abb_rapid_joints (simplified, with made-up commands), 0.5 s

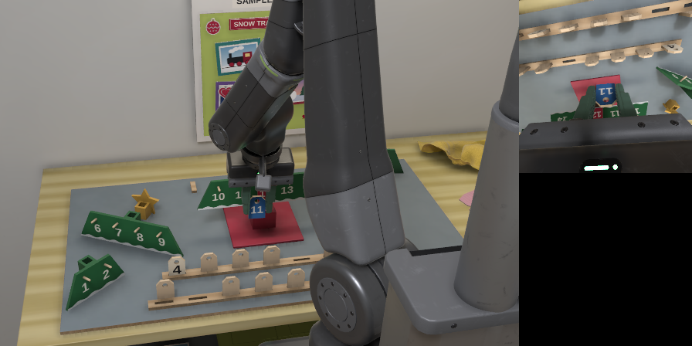R joints -25 24 118 -13 27 -141, 425 75 151, 21 -1 -98, 6 100 0, 30. Torso joints 504. Base. Camera -545 274 838, 83 -17 -53, -19 -98 1
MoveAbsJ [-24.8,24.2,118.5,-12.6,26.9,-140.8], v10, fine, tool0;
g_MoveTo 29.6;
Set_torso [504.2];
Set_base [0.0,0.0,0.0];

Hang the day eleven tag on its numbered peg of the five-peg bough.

MoveAbsJ [-21.2,34.4,106.7,-8.9,27.8,-151.4], v200, fine, tool0;
g_MoveTo 19.7;
